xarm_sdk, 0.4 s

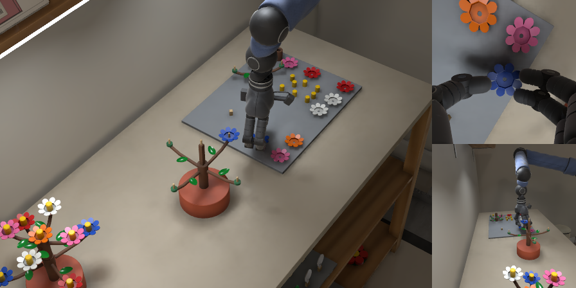R 727 -140 47, 0 4 -100, -11 99 4, 33, tips 0 -28 159, 15 29 161, -15 25 160. Base. Camera 306 1153 1390, 27 -65 -71, -93 -36 -3
arm.set_servo_cartesian([726.8, -140.0, 46.7, 177.7, 0.1, -173.8])
arm.set_gripper_position(183)
arm.move_thumb(0.0, -28.4, 159.2)
arm.move_index(15.2, 29.2, 160.5)
arm.move_middle(-15.2, 24.5, 159.9)
base.move(0.0, 0.0, 0.0)

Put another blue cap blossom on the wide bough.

arm.set_servo_cartesian([707.7, -129.0, 69.4, 177.7, 0.0, -173.8])
arm.set_gripper_position(102)
arm.move_thumb(0.0, -25.2, 157.9)
arm.move_index(15.2, 24.9, 158.9)
arm.move_middle(-15.2, 23.6, 159.3)
